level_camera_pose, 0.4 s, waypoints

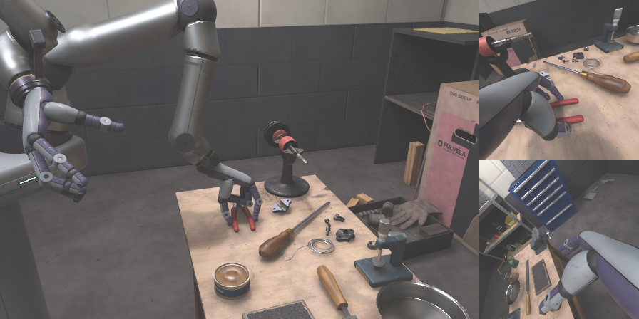R -225 246 575, 89 45 -5, -25 39 -89, 106, tips 16 -12 136, 28 115 137, 6 116 138, -18 116 134. L 3 543 855, 11 93 -36, -93 -3 -37, 21, tips 16 -19 136, 25 -83 138, 5 -31 81, -11 -28 71. Camera 558, 0 41 91, 100 1 0
R444562394589545495475539411106t500500500i500500500m500500500r500500500 L501636464511593464407497463021t500500500i500500500m500500500r500500500

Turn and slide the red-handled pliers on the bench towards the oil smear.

L495636466502593462401497488006t501485498i499516497m500500498r500500499
